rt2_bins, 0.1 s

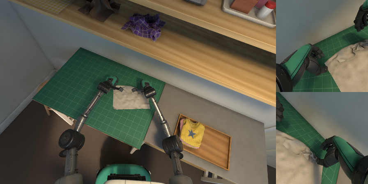R 756 -74 92, 18 9 -98, 98 -1 18, 39, tips 15 20 124, 21 74 125, 4 74 125, -13 75 122, -28 77 109. L 758 130 100, 16 -13 -98, -97 14 -18, 40, tips 15 -20 125, 21 -74 126, 4 -74 125, -13 -75 121, -27 -76 110. Base. Camera 209 53 1007, 48 -9 -87, 2 -99 12

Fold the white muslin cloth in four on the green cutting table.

0 122 125 131 126 131 133 150 128 128 128 128 128 128 128 128 128 128 128 128 128 128 128 120 128 131 131 130 131 149 128 128 128 128 128 128 128 128 128 128 128 128 128 128 128 128 128 128
